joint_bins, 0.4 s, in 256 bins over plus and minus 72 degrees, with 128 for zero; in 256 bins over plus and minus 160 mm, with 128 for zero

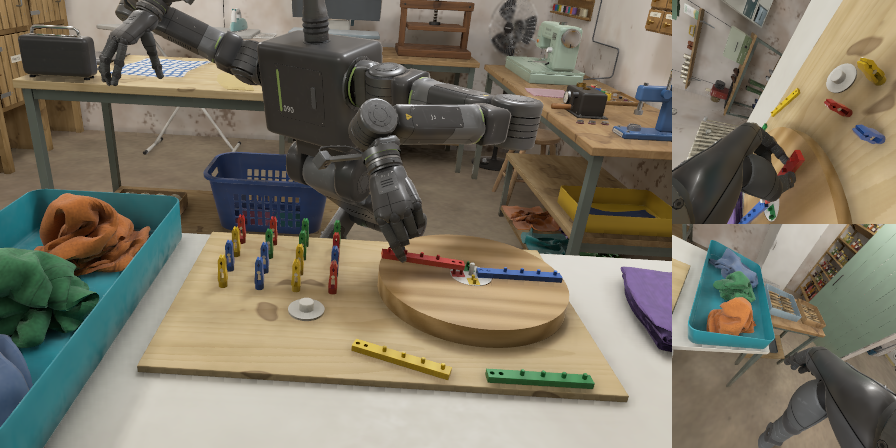R joints 135 53 -90 121 -91 90 -112, 438 -186 273, 0 0 -100, 100 0 0, 96, tips 15 -12 123, 21 106 124, 4 106 125, -13 107 122, -28 104 102. L joints 87 84 -77 118 48 -95 59, 420 509 82, -22 30 -93, -81 -59 0, 4, tips 15 -34 124, 15 -61 125, 7 -45 63, -10 -43 56, -22 -41 51. Torso joints 191. Base. Camera 1149 920 510, -72 -55 -42, -62 79 4

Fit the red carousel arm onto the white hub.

128 128 128 128 128 128 128 255 128 128 128 128 128 128 128 128 128 128 128 128 128 128 128 128 127 128 127 128 128 129 0 128 135 130 127 121 130 128 128 128 128 128 129 128 128 128 128 128 128 128
